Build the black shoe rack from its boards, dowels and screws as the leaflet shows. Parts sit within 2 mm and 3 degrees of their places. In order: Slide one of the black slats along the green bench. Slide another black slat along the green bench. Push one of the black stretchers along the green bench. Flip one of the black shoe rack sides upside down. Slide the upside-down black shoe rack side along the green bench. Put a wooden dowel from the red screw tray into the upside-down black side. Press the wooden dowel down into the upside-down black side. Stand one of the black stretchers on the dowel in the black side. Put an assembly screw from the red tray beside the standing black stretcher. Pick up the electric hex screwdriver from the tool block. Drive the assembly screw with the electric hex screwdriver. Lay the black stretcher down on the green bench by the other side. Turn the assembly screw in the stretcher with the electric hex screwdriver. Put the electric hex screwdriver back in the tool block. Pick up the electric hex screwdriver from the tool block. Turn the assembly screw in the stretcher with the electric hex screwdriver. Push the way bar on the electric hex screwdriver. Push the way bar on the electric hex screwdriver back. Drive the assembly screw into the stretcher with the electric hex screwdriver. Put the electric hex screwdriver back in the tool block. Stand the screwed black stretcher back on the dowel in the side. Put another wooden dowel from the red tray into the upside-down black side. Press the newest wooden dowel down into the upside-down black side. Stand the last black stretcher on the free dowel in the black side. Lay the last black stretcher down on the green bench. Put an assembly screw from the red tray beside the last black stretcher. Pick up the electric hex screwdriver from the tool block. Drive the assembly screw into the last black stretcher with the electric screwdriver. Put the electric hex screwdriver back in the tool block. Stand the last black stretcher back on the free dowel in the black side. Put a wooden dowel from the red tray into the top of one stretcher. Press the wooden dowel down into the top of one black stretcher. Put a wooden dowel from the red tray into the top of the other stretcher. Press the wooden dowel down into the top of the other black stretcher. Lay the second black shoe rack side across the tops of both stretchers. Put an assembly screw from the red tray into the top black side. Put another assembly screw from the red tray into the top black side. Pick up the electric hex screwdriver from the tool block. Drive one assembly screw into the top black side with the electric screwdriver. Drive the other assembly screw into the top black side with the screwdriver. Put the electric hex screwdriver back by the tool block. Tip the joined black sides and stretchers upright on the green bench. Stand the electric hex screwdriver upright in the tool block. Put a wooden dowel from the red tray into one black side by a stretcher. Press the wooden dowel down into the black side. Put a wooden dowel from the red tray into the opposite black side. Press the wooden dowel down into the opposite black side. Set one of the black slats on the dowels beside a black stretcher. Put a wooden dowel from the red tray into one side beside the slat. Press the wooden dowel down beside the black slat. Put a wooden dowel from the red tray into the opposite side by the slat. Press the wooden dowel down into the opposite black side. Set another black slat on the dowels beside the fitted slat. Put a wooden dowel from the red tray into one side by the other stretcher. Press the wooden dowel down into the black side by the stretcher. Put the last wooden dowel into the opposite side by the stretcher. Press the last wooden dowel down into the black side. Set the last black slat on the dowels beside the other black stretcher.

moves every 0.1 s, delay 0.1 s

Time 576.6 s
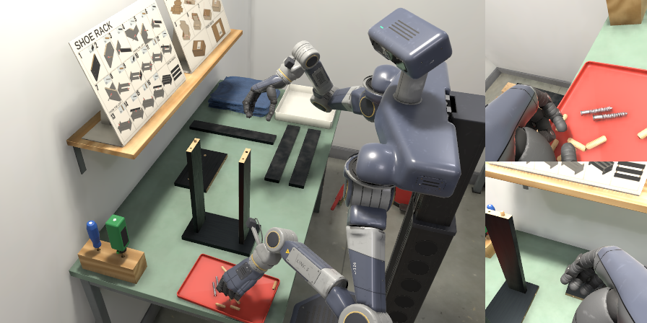C537 R516680540484587453405501532050t515514625i521579625m504579626r488580622l472582609e582694596 L496761436490598520588499548007t518468606i518438608m507456574r490460566l478461560e567707372

L499513505501500501500e490497500
L499515506502500502500e496503503
L499516507502500502500
L500515507502500502500
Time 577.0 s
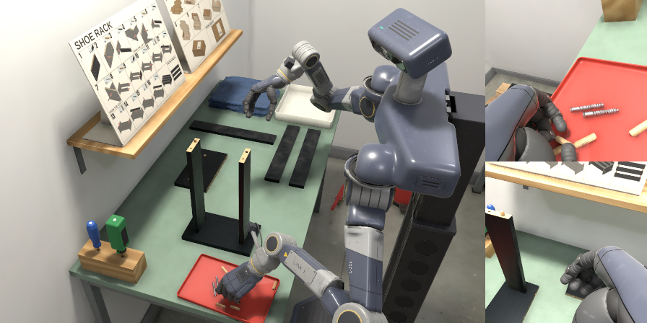C537 R516680540485587453405501532050t515514625i521579625m504579626r488580622l472582609e582694596 L495767439488597522588500548007t518468606i518438608m507456574r490460566l478461560e564706372

L500512505
L500509504501500501500
L500505502
L500502501
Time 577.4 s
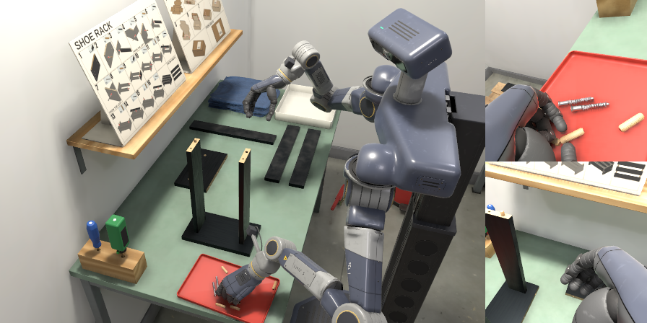C537 R516679540485587453405501532050t515514625i521579625m504579626r488580622l472582609e582694596 L494772441487596524588500548007t518468606i518438608m507456574r490460566l478461560e565709375

hold
hold
Lt500501501
Lt500500501i500501500
